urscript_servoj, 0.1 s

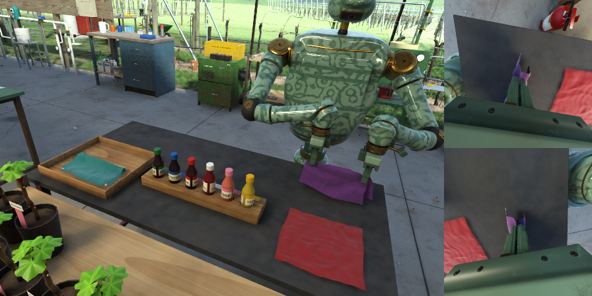R joints 52 15 -73 109 101 -132 49, 340 -15 121, -1 1 -100, -99 13 1, 2. L joints 34 32 -45 115 101 -141 9, 380 174 109, -1 0 -100, 98 -17 -1, 2. Torso joints 391. Base. Camera 1352 -101 666, -84 -25 -48, -31 95 5
servoj([0.9154, 0.2580, -1.2751, 1.9079, 1.7616, -2.3115, 0.8571]) # right
rq_move(250) # right
servoj([0.5948, 0.5590, -0.7892, 2.0085, 1.7558, -2.4594, 0.1626]) # left
rq_move(250) # left
set_torso([0.391])
set_base([0.000, 0.000, 0.0000])

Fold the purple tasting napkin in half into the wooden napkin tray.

servoj([0.9722, 0.2975, -1.2596, 1.9551, 1.8743, -2.3652, 0.8841]) # right
rq_move(255) # right
servoj([0.7182, 0.5851, -0.9000, 2.0446, 1.8630, -2.4537, 0.3293]) # left
rq_move(255) # left
